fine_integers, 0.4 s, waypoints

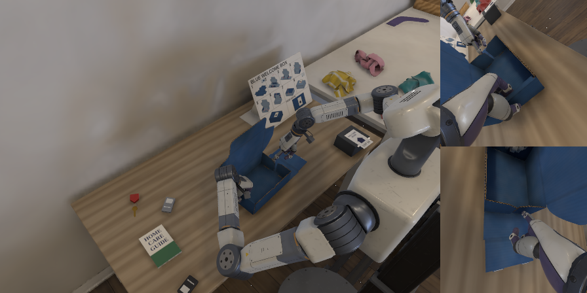R 497 -222 49, -19 -32 -93, 48 80 -37, 1, tips 33 78 95, 30 148 91, 6 40 64, -10 37 58, -22 37 55. L 485 122 39, 1 12 -99, 4 99 12, 3, tips 16 -34 124, 20 -53 126, 3 -52 124, -13 -50 121, -28 -51 109. Base. Camera -38 720 1169, 52 -47 -72, -66 -75 1
49716,-22200,4912,-8036,-28821,5498,62,3261,7842,9484,2978,14796,9097,550,4011,6422,-1011,3749,5849,-2218,3748,5507,48452,12250,3854,654,31229,1844,328,1574,-3415,12390,2031,-5303,12566,333,-5183,12394,-1264,-4991,12058,-2777,-5061,10909,0,0,0

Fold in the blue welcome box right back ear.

48614,-15011,4393,-11879,-26926,5214,1,3261,7833,9487,2329,13646,10455,552,4014,6421,-992,3762,5910,-2233,3700,5589,48433,12456,2609,646,31309,1933,0,1862,-6538,10987,1950,-3522,11770,416,-4545,12076,-1212,-4706,11932,-2744,-5107,10897,-2,14,-2
